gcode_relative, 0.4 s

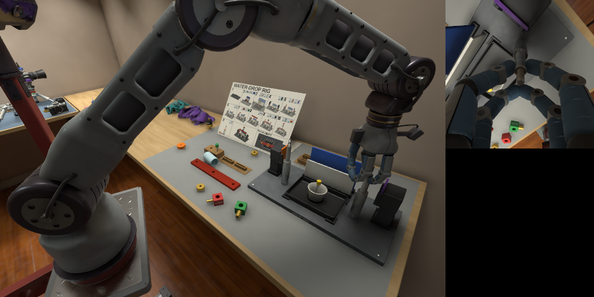R 964 -146 936, 1 0 -100, -45 -89 -1, 8, tips 18 -11 146, 18 13 146, -18 4 146, -18 -6 145. Base. Camera 489 -401 1291, 30 80 -52, 92 -38 -6

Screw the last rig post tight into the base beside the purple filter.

G91 G1 X13.4 Y6.4 Z0.0 A0.2 B0.2 C-51.8 S0.0
M100 (thumb) -0.4 -20.3 11.6
M100 (index) 0.0 29.5 17.5
M100 (middle) 0.0 28.5 19.7
M100 (ring) 0.0 -27.4 18.5
